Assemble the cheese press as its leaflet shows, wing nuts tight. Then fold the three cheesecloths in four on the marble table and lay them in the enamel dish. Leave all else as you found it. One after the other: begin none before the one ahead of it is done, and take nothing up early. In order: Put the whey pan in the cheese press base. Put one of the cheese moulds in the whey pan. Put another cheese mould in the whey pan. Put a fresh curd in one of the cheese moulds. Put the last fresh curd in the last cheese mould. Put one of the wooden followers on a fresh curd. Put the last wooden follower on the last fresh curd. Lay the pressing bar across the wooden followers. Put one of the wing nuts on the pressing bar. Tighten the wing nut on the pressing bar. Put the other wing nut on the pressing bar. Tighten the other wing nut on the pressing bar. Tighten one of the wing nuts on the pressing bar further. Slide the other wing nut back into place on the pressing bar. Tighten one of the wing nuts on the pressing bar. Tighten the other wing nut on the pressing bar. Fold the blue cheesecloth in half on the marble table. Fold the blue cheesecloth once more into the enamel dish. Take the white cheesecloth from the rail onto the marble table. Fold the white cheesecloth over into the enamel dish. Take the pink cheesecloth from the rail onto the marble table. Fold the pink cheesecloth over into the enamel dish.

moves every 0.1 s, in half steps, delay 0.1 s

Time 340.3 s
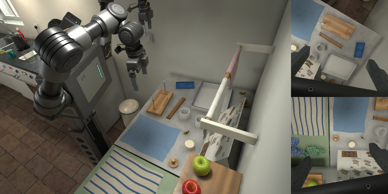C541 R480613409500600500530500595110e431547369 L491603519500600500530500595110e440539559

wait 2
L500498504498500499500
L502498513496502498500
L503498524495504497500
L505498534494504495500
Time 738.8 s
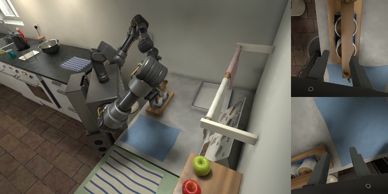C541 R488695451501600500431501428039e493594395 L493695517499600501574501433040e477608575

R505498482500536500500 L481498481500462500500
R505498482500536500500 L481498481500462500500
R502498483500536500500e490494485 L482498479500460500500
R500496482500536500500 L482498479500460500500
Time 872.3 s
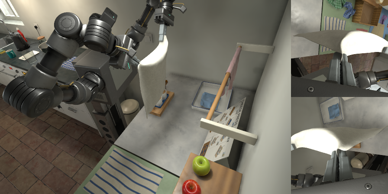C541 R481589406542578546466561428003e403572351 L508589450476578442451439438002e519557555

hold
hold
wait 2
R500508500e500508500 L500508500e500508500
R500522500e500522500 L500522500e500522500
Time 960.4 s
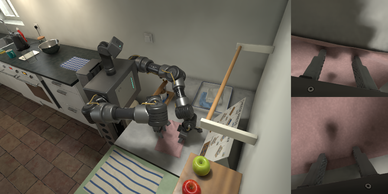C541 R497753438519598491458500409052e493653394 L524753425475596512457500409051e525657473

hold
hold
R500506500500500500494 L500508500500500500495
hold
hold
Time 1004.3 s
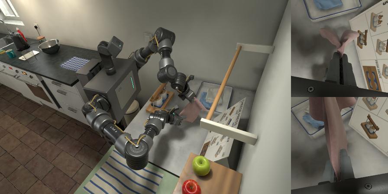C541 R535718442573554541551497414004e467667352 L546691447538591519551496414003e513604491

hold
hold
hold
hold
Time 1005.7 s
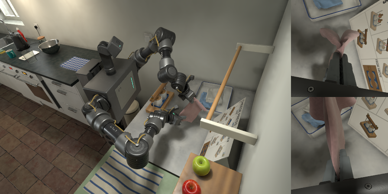C541 R534718441573556539550495414004e468663353 L546692447537592516550496413003e515604493

R483498480483508516500 L501516494484508514500
R481498476479510518500 L501518494480510517500
R481498472478510520500e526408550 L502520492478510516500
R481498472477512517500 L502522492478510516500
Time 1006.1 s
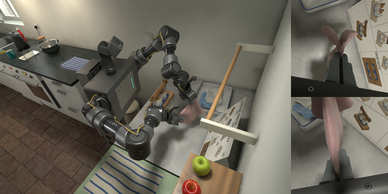C541 R530718437568568528546491412004e472647359 L546695446528596504545490411003e524606502

R481500472475510516500 L499524488478510516500e540520548
R481502472476510515500 L498526487478508516500
R483504473475508514500 L499528486476506512500
R484506474473508513500 L499532486474506511500
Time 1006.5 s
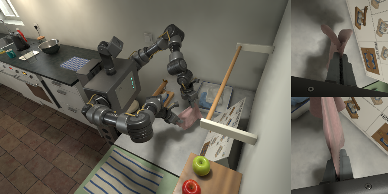C541 R527718431561578512541481411004e476635369 L546700443517598488541481411003e532611512

R487508477472508510500 L499534486473506508500
R487508477472508510500 L499536486473506508500
R485510476472506510500 L499536486473506508500
R485508476472506510500 L499534486473506508500
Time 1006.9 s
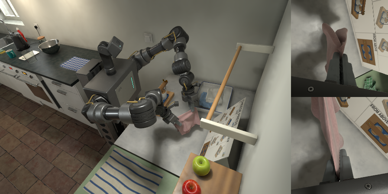C541 R524719426555583494539468414004e480628381 L546707440510595470539468414003e541620521

R487508477475506509500e515466567 L499532486476506508500
R488506480478506507500e509460568 L499528488478504507500
R490504485484504505500e505470550 L500520491484502505500
R491502491489502503500 L501512494490502502500
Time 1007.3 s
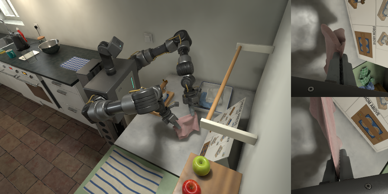C541 R522721423551584480538458418004e483623391 L545712438504590456538458418003e545628526

L502506496496500500500
L503502499
hold
hold
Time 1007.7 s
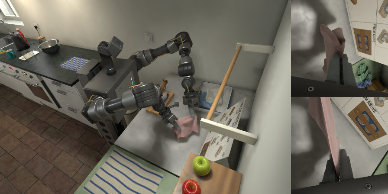C541 R521721421549584476538454420004e483622395 L545714437502587451538454420003e547631529

hold
hold
hold
R496504503 L503504504
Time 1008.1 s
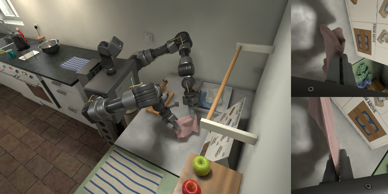C541 R521721421549584476538454420004e483622395 L545714437502587451538454420003e547631529

R494508508 L500510509
R491516513 L496518516
R489524521502498501500 L493526521
R484534526 L490534527503500499500e505512507
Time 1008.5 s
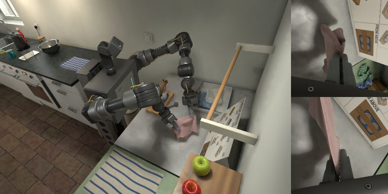C541 R520724424549584476538454420004e485624397 L543717439502587451538454420003e548633530

R483538527 L489538530e506512510
R482540529 L486538531503498499500
R481538531502498501500 L488540532
R481538533 L488540532502498501500
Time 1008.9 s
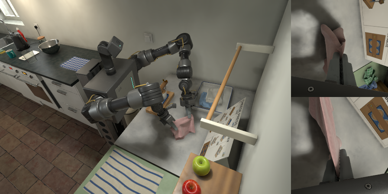C541 R517732429549584477539455420004e490630404 L541725445502588452539455420003e549636533

R481540531 L488540532
R481540531502500501500 L488540532
R481540531 L488542532503498499500
R481540531502498501500 L488542532
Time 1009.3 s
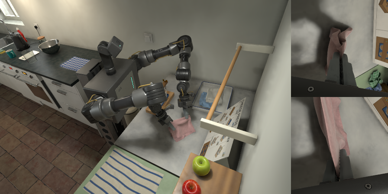C541 R514739435548585477539456419004e494637412 L537733451502588453540456420003e551642536

R482538529502498501500 L489540530
R483536527 L488536527503500499500e503518506
R485530524502500501500 L490532524
R487522516 L495522518
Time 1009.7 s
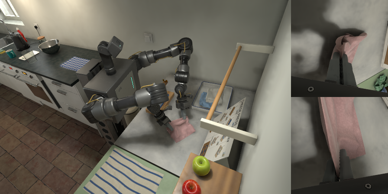C541 R511747440548585478540456419004e496643419 L535740456501588453540457419003e552646538

R492514511 L497514514
R495508506 L501508507
hold
hold
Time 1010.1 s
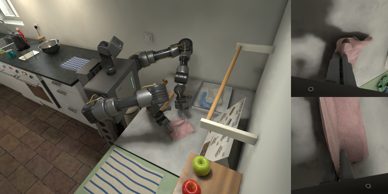C541 R511748442548585478540457419004e496645421 L534742457501588453540457419003e553648539

hold
R495500504 L502500505
R494500508502498501500 L501502507501498498500
R491502513 L498504512
R487502516 L493506517500498500500
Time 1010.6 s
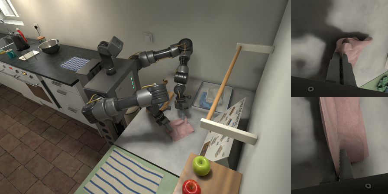C541 R510748442548585478541457419004e496645421 L534742458501588453540457419003e553648540

R484502518499498502500 L492508520500498500500
R483502520 L491510522500496500500
R483502523499498502500 L491510522
R485502519499498502500e503516511 L492508520500498500500
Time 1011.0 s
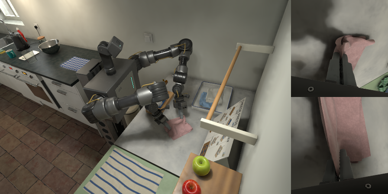C541 R508749446547585478542457420004e496646427 L531744462501588453542457420003e553650544

R488500514e504520500 L497506514
R491502509500498500500e505520496 L499504511
hold
hold
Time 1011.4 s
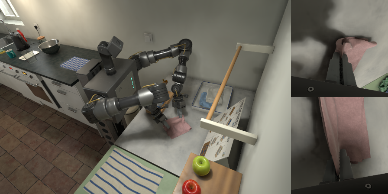C541 R506749448547586478543456421004e497649427 L530745464501588452542456421003e553651546

hold
hold
R498496499502500501500e498488499 L505496498503498499500
R500490496e497476494 L508490497
R504480493504498502500e493460487 L511478492504498500500
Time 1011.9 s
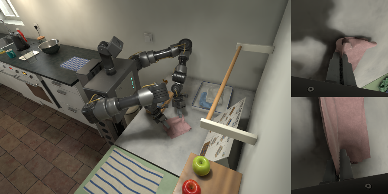C541 R507748448547586478542457421004e497647427 L530744464501588453543457421003e553650545

R507472488506498501500e492458469 L513470489505500498500
R509462482506500501500 L516458483507500499500
R510458481508500502500 L517456480509500500500
R513454480507500504500 L518450478509498500500
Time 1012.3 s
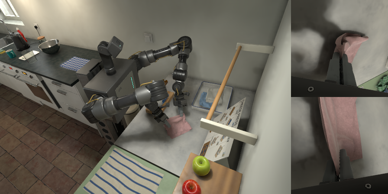C541 R509742445546587481543460419004e495639419 L532736461500590456543460419003e551643542

R514452478510500503500 L518446478509498500500e484444474
R513446475510498503500 L519442476510498503500e482444470
R511442474512498504500 L518438474510498503500e480444469
R511438470511498506500 L518436471512498504500e479446466
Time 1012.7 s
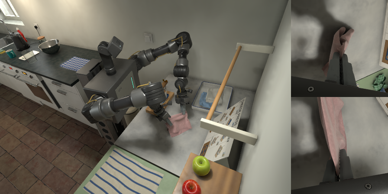C541 R512731440544589487544466417004e490631405 L535725456498592461545466417003e548633537

R511434470512496507500 L518432471512498504500e476446465
R512432468512496507500 L517432468513498505500
R512434468512496507500 L516430470514496503500
R512440473512498504500 L515436472512496502500
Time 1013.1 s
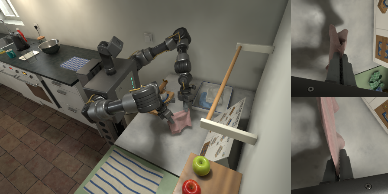C541 R514719434540591494547474416004e481623387 L538712449495595468547474416003e544623530

R509448478510498503500 L514446478510498503500
R507460483507498504500 L511460483508498502500
R506474489505498503500 L509474491
R503486495 L506488497
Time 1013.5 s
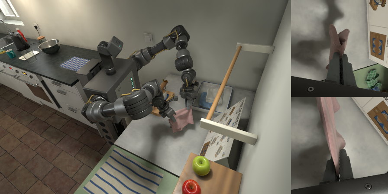C541 R516711430538592499549479415004e475620379 L539703445493596473548479415003e540618525

hold
hold
hold
hold
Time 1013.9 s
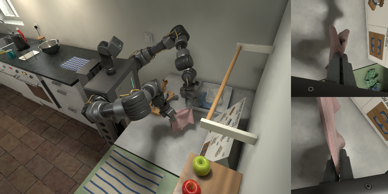C541 R516710430538592499548479415004e474619378 L540703445493596473548479415003e540618525

L502498501 B500500501
B501500507
B503500520
L504500505 B506500536
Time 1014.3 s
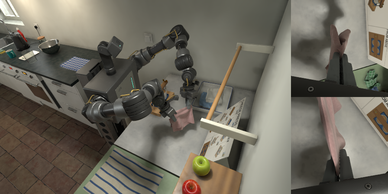C541 R518710431538592500550479416004e477619379 L541703447494596473550479416003e540618527

R502500505 B508500551
L507502508502498501500 B510501562
B511501570
B512501575
